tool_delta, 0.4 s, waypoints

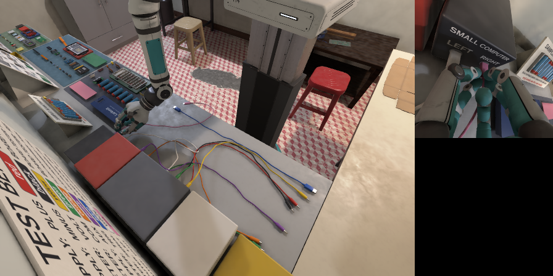R -386 626 520, -76 52 -39, -38 12 92, 17, tips 0 -21 147, 13 -5 148, 5 6 146, 12 -17 93, -9 -4 147. Base. Camera 669, -2 80 60, 100 3 0

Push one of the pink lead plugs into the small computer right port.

R499500499500500500509t500492500i506498500m503505501r500500500l494499500 B500500500
